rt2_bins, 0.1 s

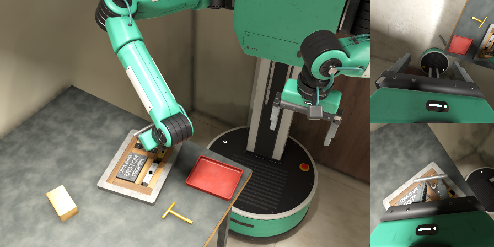R 568 -268 75, -32 -62 -72, -89 45 1, 30. L 587 152 298, 0 0 -100, 0 -100 0, 110. Camera 1234 162 929, -64 -29 -71, -41 91 -1

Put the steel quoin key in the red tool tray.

0 128 128 128 128 128 128 185 128 128 128 128 128 128 0
